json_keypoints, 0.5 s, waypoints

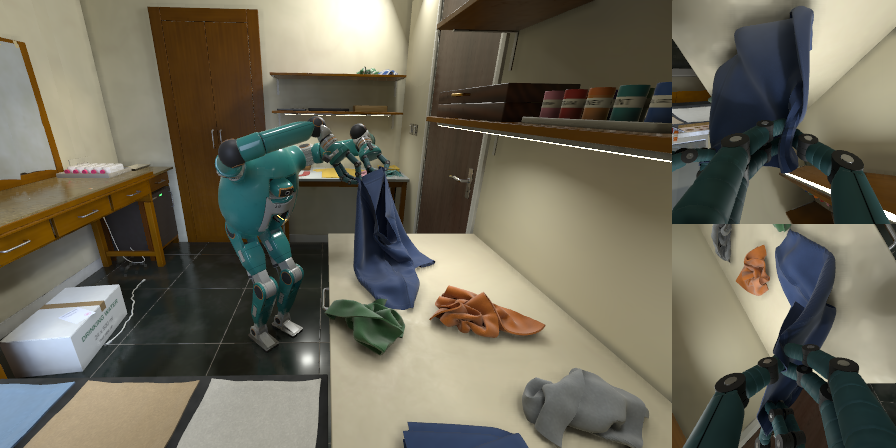R 653 -94 1114, 66 20 -72, -73 -5 -68, 0, tips 0 -3 145, 12 8 145, -12 3 146. L 676 30 1114, 72 -35 -59, 58 78 24, 0, tips 0 11 145, 12 -2 147, -12 -3 146. Base. Camera 1261 -970 1347, -58 73 -36, 78 63 1
{"right": {"points": [574.1, -117.8, 1201.1, 660.8, -93.3, 1121.1, 646.2, -94.3, 1107.5], "thumb": [0.0, -3.3, 144.9], "index": [11.5, 8.1, 145.1], "middle": [-11.5, 2.9, 146.2]}, "left": {"points": [588.8, 71.7, 1185.1, 681.4, 37.4, 1116.2, 669.9, 21.8, 1111.3], "thumb": [0.0, 11.2, 144.8], "index": [11.5, -2.0, 147.0], "middle": [-11.5, -3.2, 146.5]}, "base": [0.0, 0.0, 0.000]}

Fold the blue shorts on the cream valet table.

{"right": {"points": [594.3, -132.6, 1202.2, 680.8, -107.2, 1122.4, 666.2, -108.3, 1108.7], "thumb": [0.0, 24.4, 126.0], "index": [11.5, -10.6, 135.8], "middle": [-11.5, -19.9, 133.3]}, "left": {"points": [608.4, 62.0, 1185.7, 700.8, 26.2, 1117.3, 689.1, 10.8, 1112.4], "thumb": [0.0, -16.9, 128.3], "index": [11.5, 21.8, 132.9], "middle": [-11.5, 18.1, 134.1]}, "base": [-18.4, 18.5, -0.008]}
